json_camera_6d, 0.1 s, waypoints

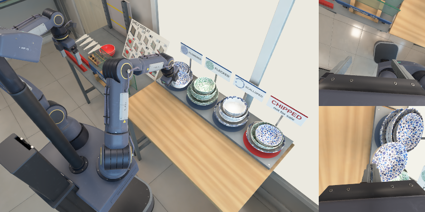R 79 -129 1266, 23 40 89, 55 -81 22, 3. L -454 -248 1135, 5 63 78, 83 40 -38, 110. Base. Camera 1084, -5 -63 -78
{"right": {"position": [0.079, -0.129, 1.266], "rotation": [-0.802, -0.437, 0.407, 0.550, -0.806, 0.220], "gripper": 0.003}, "left": {"position": [-0.454, -0.248, 1.135], "rotation": [0.555, -0.664, 0.501, 0.830, 0.404, -0.384], "gripper": 0.110}, "base": [0.000, 0.000, 0.000]}

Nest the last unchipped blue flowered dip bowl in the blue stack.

{"right": {"position": [0.088, -0.210, 1.317], "rotation": [-0.865, -0.361, 0.349, 0.458, -0.853, 0.252], "gripper": 0.000}, "left": {"position": [-0.454, -0.248, 1.135], "rotation": [0.555, -0.664, 0.501, 0.830, 0.404, -0.384], "gripper": 0.110}, "base": [0.000, 0.000, 0.000]}
